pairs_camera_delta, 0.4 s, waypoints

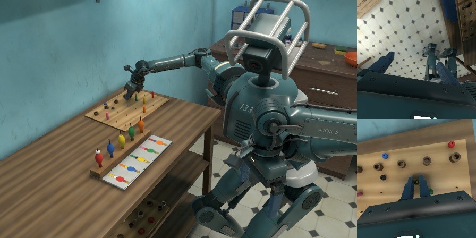R -263 -116 1672, -43 62 65, 45 -48 75, 15. L 183 173 739, 1 85 53, -33 -50 80, 110. Base. Camera 822, -2 -85 -53

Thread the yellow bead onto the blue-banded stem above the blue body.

R: position x=+1 y=+22 z=-88 rotation rx=+0.1 ry=+0.0 rz=+0.0 grip=-14 | L: position x=+0 y=+0 z=+0 | base forward=+0 left=+0 turn_left=+0.0
